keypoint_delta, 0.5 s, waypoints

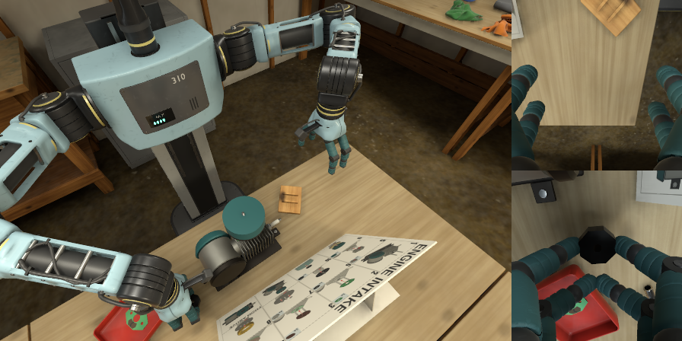R -207 642 110, 0 100 0, 44 0 -90, 24, tips 18 -19 131, 19 21 131, -19 6 126, -19 -7 127. L 136 508 440, 0 100 0, -54 0 84, 100, tips 19 58 131, 19 -58 131, -19 -58 131, -19 58 131. Base. Camera 723, -5 79 61, 100 7 0

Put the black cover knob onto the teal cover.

R530410530492500470508500530t500512496i500480493m500497498r500503499 L500500500502500497497500504t500501500i500499500m500500500r500501500 B500500500
